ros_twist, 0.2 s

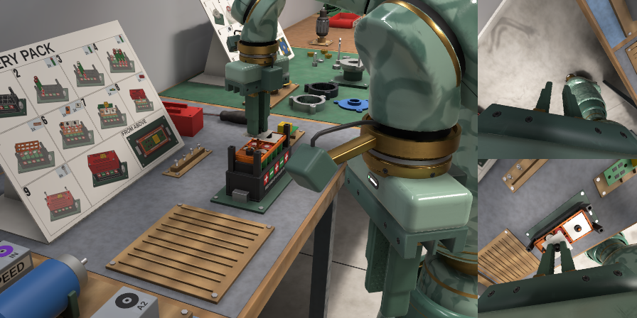R 427 -45 117, 0 0 -100, -78 -63 0, 12. L 365 486 176, 0 0 -100, 14 -99 0, 21. Base. Camera 509 838 467, -5 -90 -42, -100 6 0

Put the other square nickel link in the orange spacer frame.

right_twist: {linear: {x: -0.003, y: -0.003, z: -0.023}, angular: {x: 0.00, y: 0.00, z: 0.00}}
right_gripper: {position: 0.009}
left_twist: {linear: {x: 0.000, y: 0.000, z: 0.000}, angular: {x: 0.00, y: 0.00, z: 0.00}}
left_gripper: {position: 0.021}
cmd_vel: {linear: {x: 0.000, y: 0.000}, angular: {z: 0.00}}
